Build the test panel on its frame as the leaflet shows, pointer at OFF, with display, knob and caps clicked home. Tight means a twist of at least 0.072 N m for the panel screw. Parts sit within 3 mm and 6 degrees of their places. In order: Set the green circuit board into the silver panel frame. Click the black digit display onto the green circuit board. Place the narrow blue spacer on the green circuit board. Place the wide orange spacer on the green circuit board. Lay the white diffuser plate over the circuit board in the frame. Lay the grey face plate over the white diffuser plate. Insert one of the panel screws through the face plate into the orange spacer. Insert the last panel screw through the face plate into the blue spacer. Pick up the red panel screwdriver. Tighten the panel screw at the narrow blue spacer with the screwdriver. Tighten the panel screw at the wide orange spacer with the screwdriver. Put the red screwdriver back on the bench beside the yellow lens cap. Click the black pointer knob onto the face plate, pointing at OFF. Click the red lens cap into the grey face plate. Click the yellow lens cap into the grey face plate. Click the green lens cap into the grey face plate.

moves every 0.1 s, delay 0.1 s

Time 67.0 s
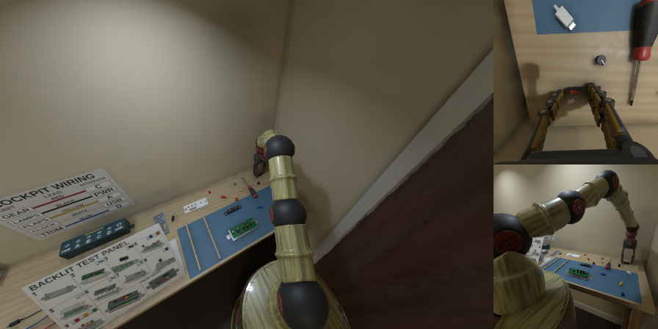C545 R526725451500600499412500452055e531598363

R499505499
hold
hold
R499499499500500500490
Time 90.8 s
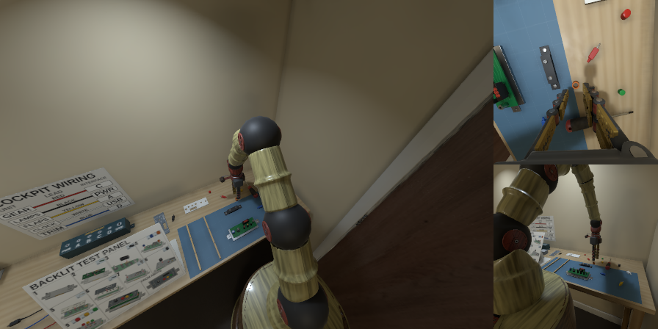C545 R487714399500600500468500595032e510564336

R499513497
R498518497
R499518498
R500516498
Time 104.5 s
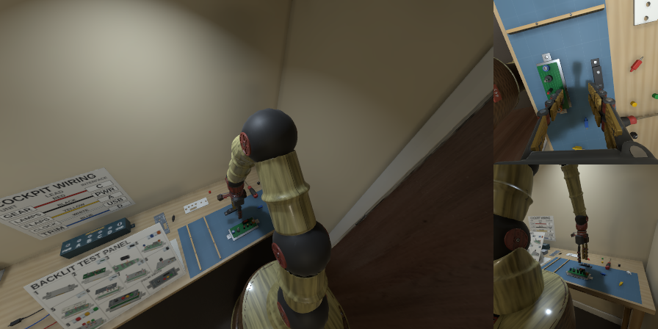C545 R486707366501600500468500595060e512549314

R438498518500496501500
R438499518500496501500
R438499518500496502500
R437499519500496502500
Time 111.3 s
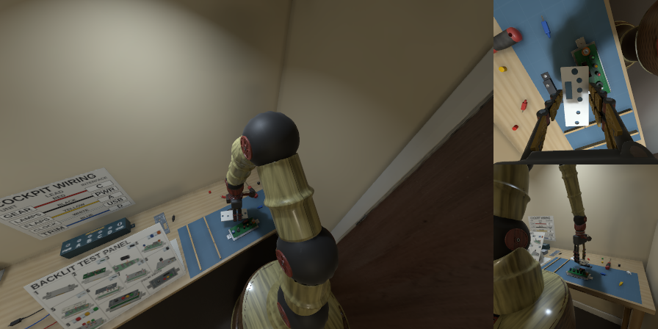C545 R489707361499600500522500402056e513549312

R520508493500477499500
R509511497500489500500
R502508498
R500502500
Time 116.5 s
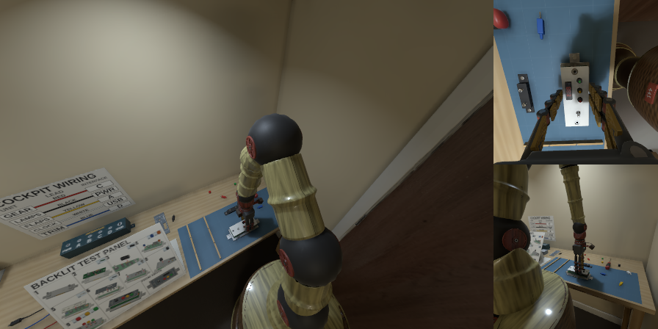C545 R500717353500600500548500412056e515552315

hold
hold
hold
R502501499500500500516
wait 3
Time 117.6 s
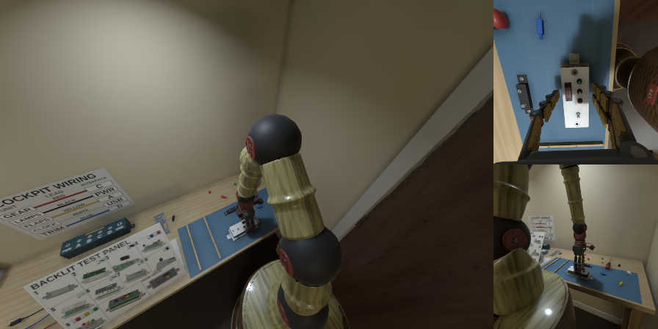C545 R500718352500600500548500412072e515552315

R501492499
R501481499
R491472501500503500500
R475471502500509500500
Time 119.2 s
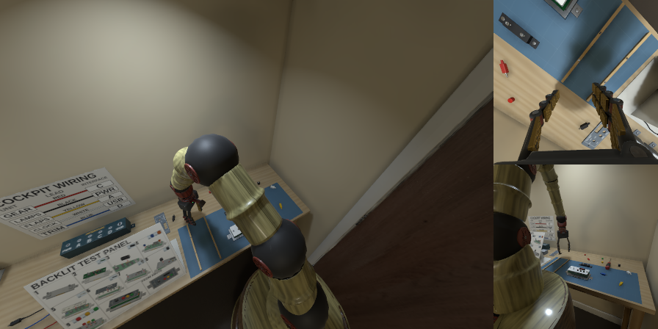C545 R429706359501600500462500408072e484560310

R434499504501524502500
R434499502500524501500
R435499496500523501500
R438500487500522501500
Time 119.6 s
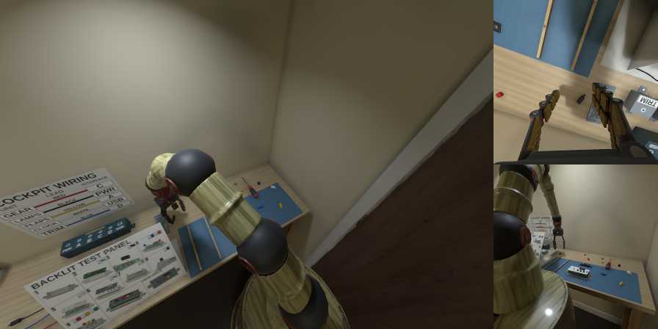C545 R403706361501600500433501425072e471570311

R448504482501519502500
R462512484501514502500
R479518490500509501500
R492519496
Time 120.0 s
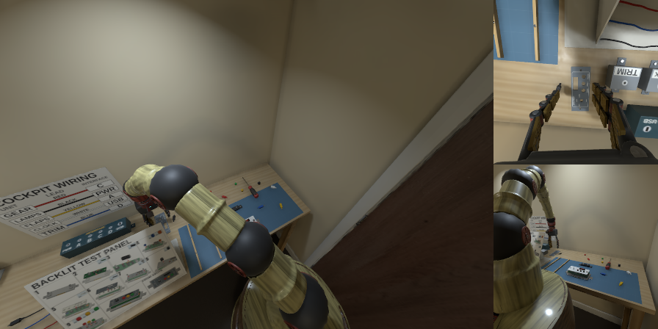C545 R384709355501600500418501443072e460581309

R499513499
R502505500
hold
hold
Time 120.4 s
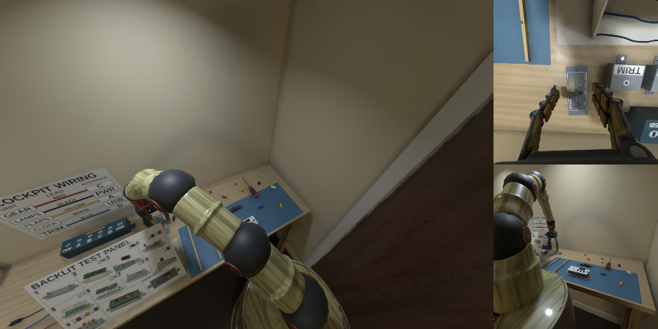C545 R383714355501600500417500445072e457585309

R501499499
hold
hold
R500506500
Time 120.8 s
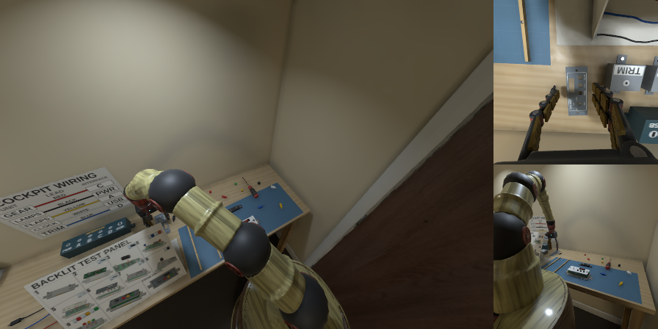C545 R382715355500600500417500445072e457585310

R499513499
R499520499
R499518500
R501517499
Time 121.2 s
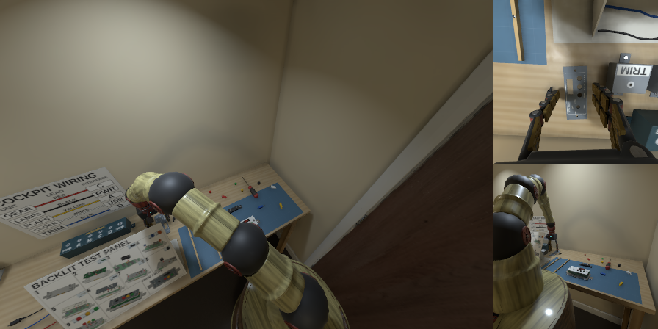C545 R381721355501600500417500445072e455589310

R502513499
R501509499
R502506500
R501503500
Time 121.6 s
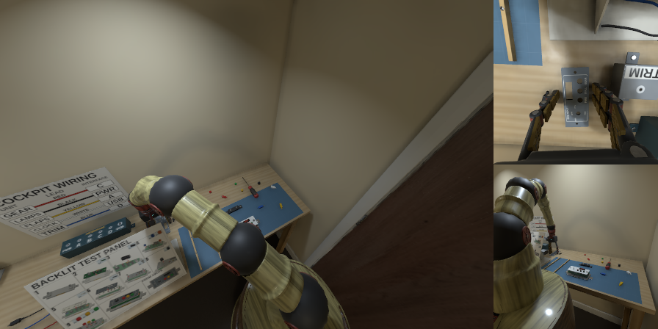C545 R381726354500600500417500445073e454593311

hold
hold
R501500500500501500490
R501499500500501500490
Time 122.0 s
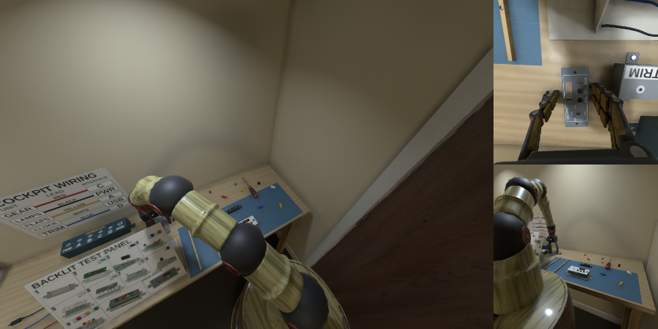C545 R381726355500600500417500445073e453593312

R502498500500500500490
hold
R502499499500500500490
R503499499500500500490
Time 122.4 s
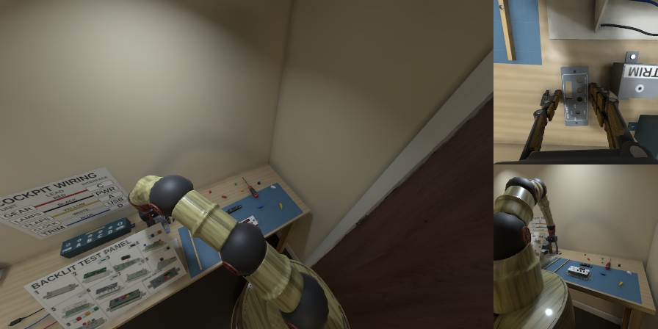C545 R381726355500600500417500445063e454593312

R502499499500500500490
R502499499500500500490
R501500499500500500491
hold
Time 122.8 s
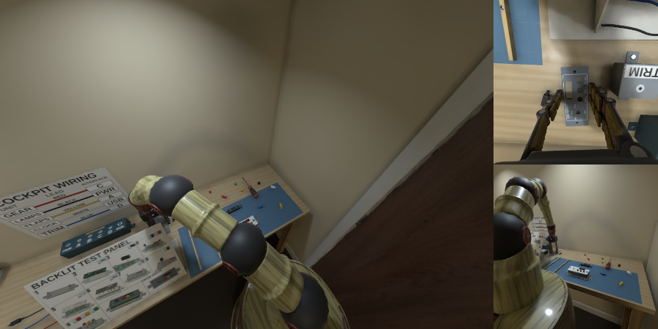C545 R381726355500600500417500445057e453593311

hold
hold
R502500499
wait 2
R502488499
R502475499
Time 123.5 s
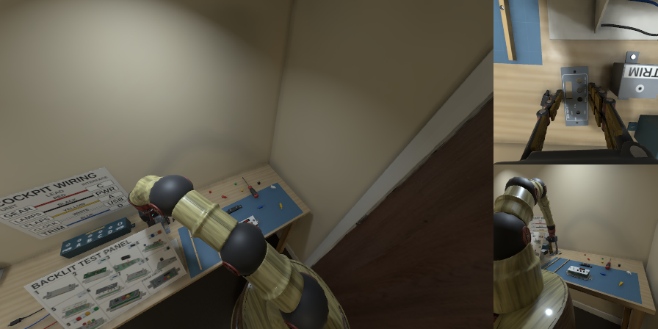C545 R381726355500600500417500445056e454593311

R502458500
R508452502500498500500
R524460511500492500500
R543474518500485500500
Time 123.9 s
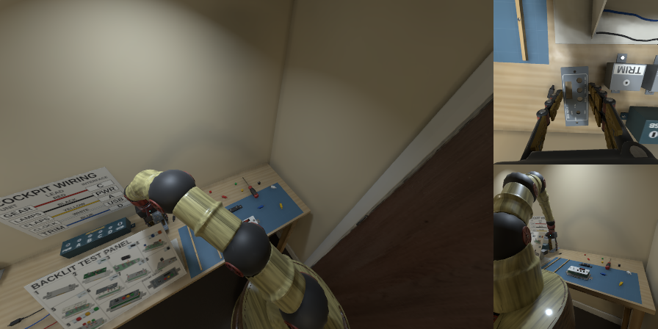C545 R382713355500600500417500444056e458584309

R559488520499479499500
R565493516500476499500
R568498507500475499500
R569498500500475499500
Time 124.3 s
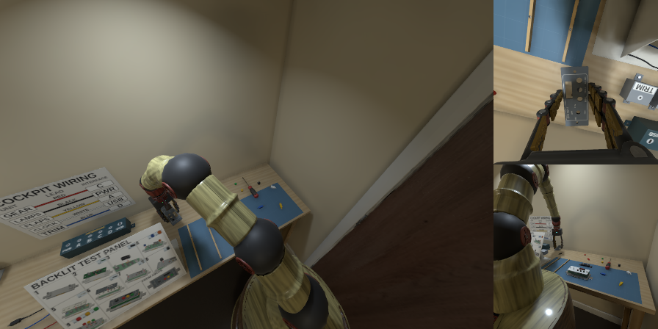C545 R402707362499600500434499425056e470573312

R570498497500475499500
R570498497500475499500
R569498497500475499500
R569498498500475499500
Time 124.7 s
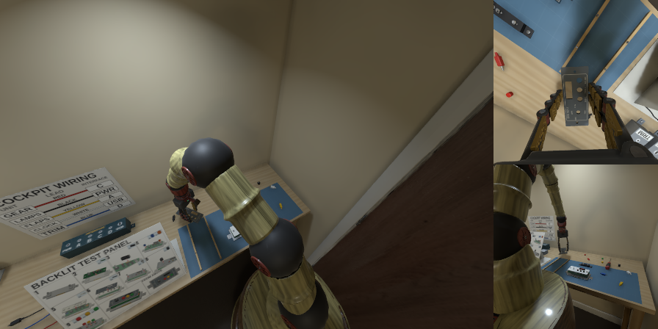C545 R429707362499600500464500407056e484562312

R570498498500475499500
R570498498500475499500
R570499497500475499500
R569499497500475499500
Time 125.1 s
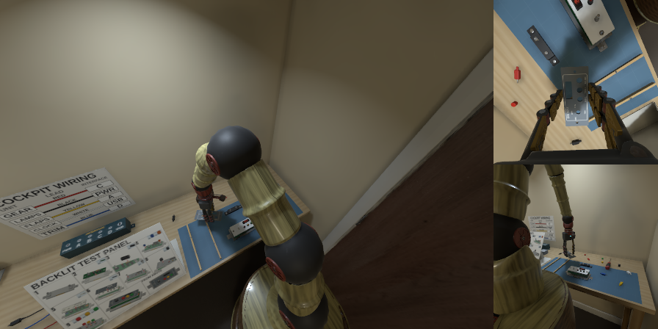C545 R456707361499600500498500400056e498555310

R569499497500475499500
R567498498501476499500
R560500498501479499500
R550502498500482499500
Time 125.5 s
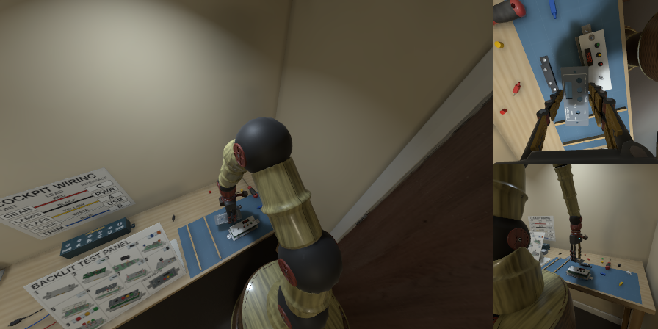C545 R483707359499600500532500405056e511550309

R531507499500489499500
R515511499500495499500
R503509500
hold
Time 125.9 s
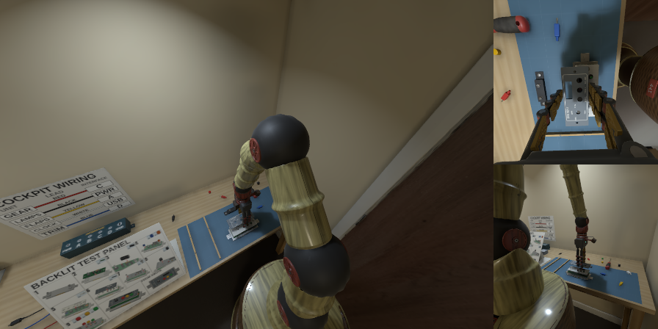C545 R496710359499600500548500412056e516550311

hold
hold
hold
hold
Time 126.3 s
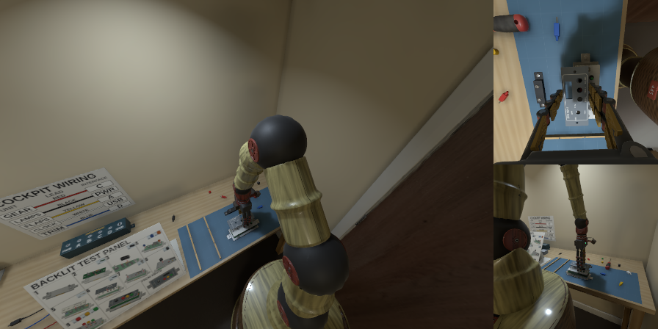C545 R496711359500600500548500412056e516550312

hold
hold
hold
hold
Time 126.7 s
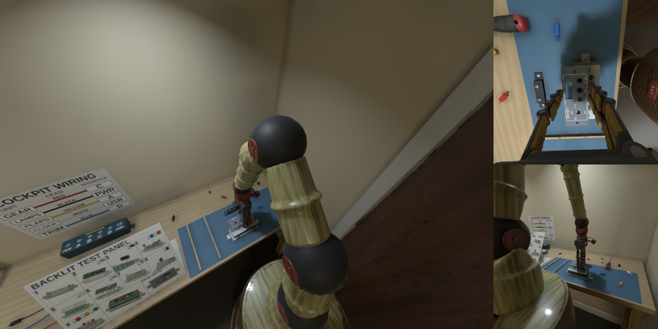C545 R496711359500600500548500412056e516550312

R504498494
R508499488
R510499485
R509499485
R506499489
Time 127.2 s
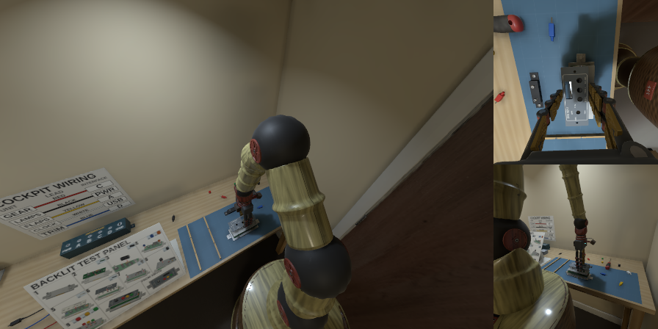C545 R498711355500600500548500412056e517549310

R504501493
R502505498
R502508500
R501508500
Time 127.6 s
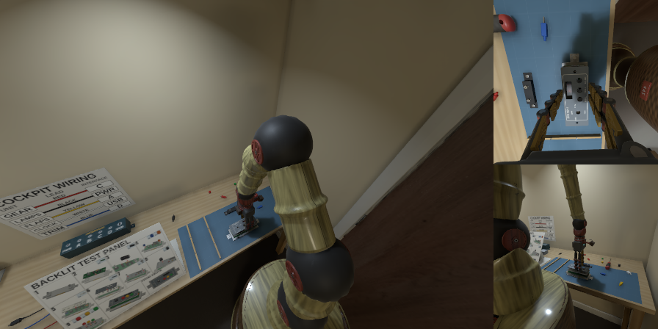C545 R500712353500600500548500412056e518549310

R501506499
R501504499
R502505498
hold
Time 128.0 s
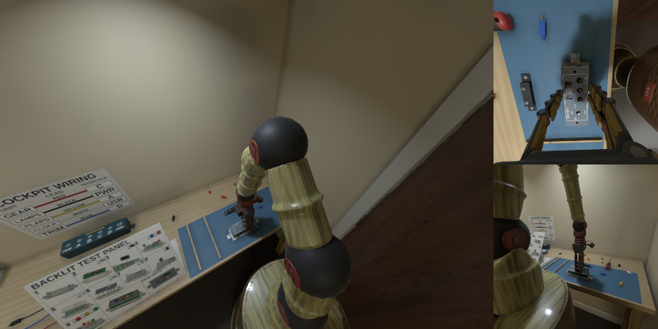C545 R500715353500600500548500412056e517551311

hold
R502502499
R502500499
R501500499
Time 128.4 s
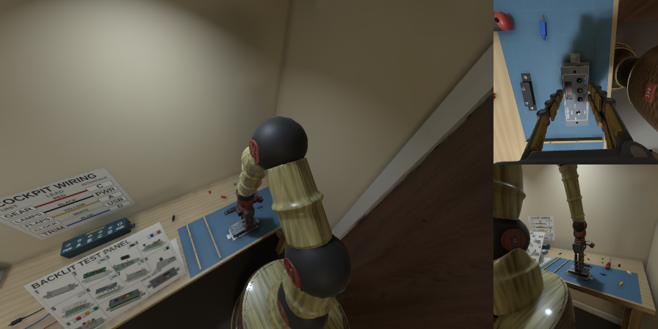C545 R500715353500600500548501412056e517551312

hold
hold
R501500498500499500500
R501500498500500500500
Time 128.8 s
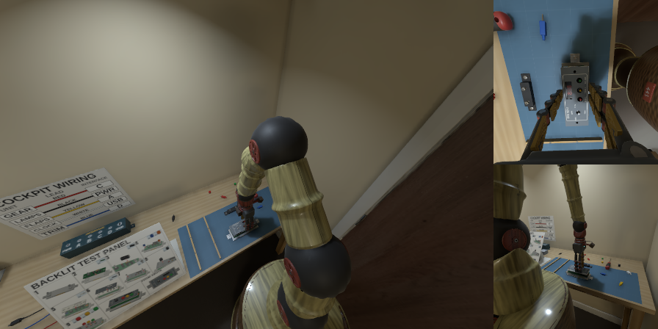C545 R500715353500600500548500412056e517551312

R501500497500501500500
R502500498
R503500499500500500500
hold
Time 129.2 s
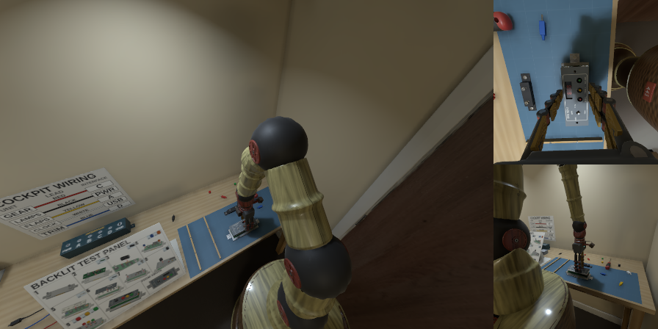C545 R500715353500600501548501412056e517551311

R501499501500499500500
R500499500500500500500
R500499500500501500500
hold
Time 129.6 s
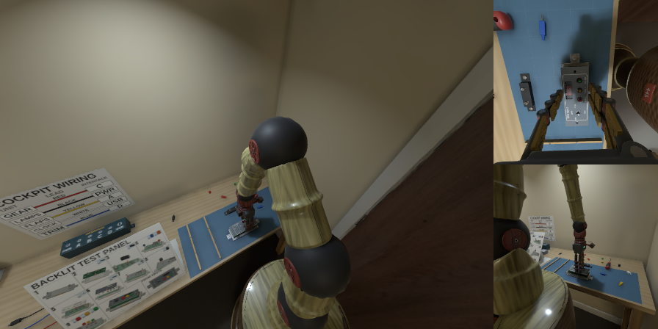C545 R500715353500600500548500412056e517551312

R501499499500500500500
R501500499
R501501499
R501501499
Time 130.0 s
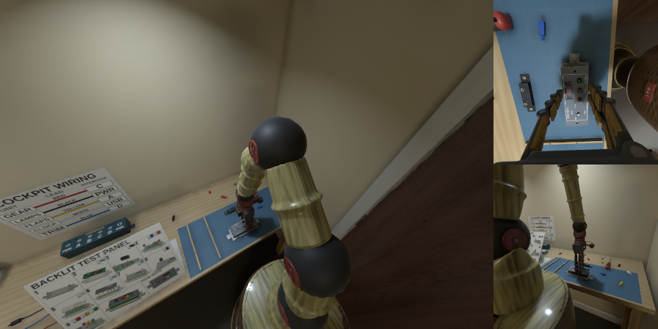C545 R500715353500600500548500412056e516551312

hold
R502500499
hold
hold
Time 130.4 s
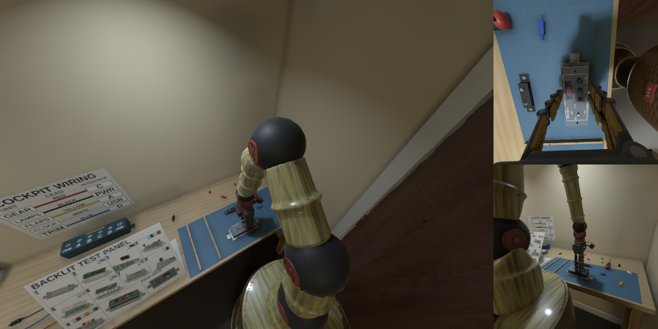C545 R500716353500600500548500412056e516552312

R501500499500500500510
R501500499500500500508
hold
hold
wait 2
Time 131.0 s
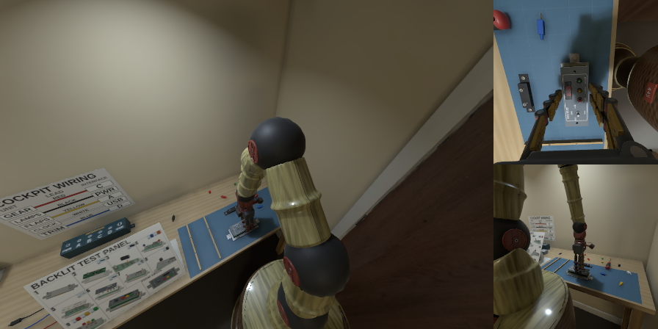C545 R500716353500600500548500412064e516552313

R502492499
R501481500
R496474508500509500500
R488475522500525500500
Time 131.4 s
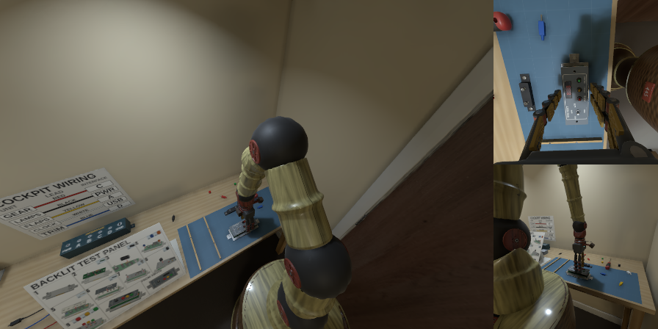C545 R500713352500600500548500412065e517550310

R480483536500539500500
R475493544500548500500
R474498546500551500500
R475499544500552500500
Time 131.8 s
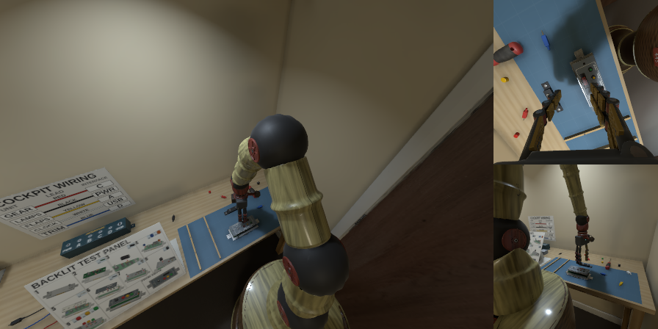C545 R493706365500600500503500400065e515550312

R478502539501547501500
R483509531501538501500
R490514520501525501500
R496515509501512500500
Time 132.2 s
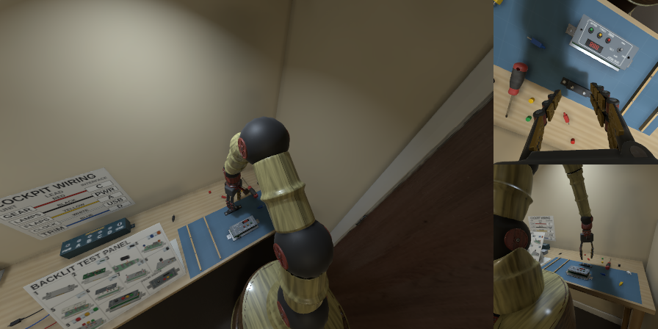C545 R484708380500600500443500418064e511557321

R500512501
Re494503513
R501500499
R501499500500500501500
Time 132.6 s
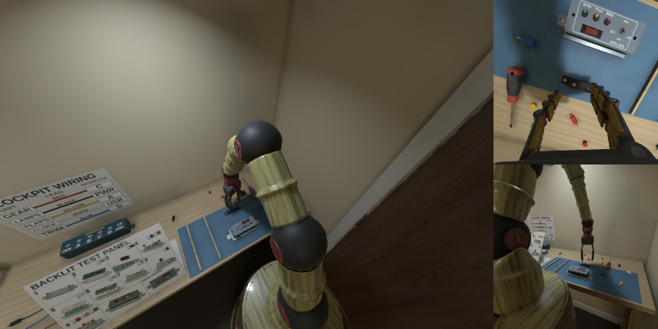C545 R483713383501600500434500425065e508561325

hold
hold
hold
hold
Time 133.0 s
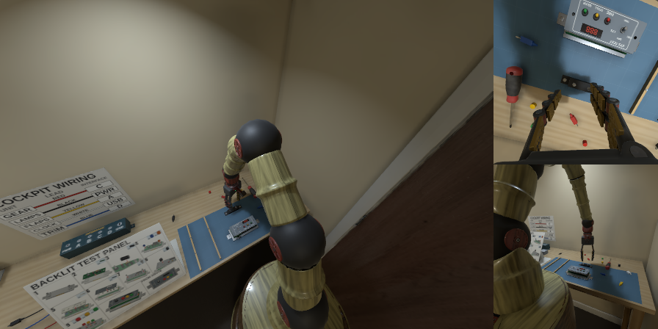C545 R483714383500600500434500425065e508561326

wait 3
R501498499500500500460
R501498499500500500460
R501498499500500500460
hold
R501499499500500500460
R501499500500500500464
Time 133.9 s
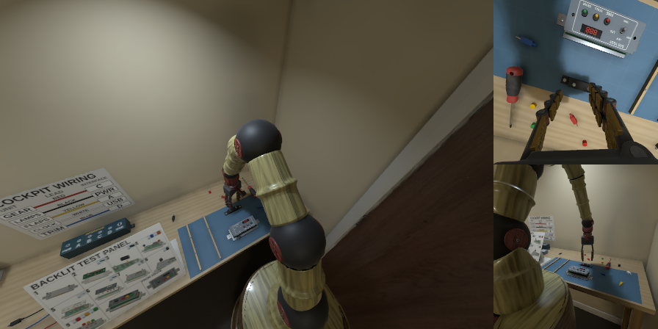C545 R482714383500600500434500425054e508560325

hold
Re498499506
R502498499
hold
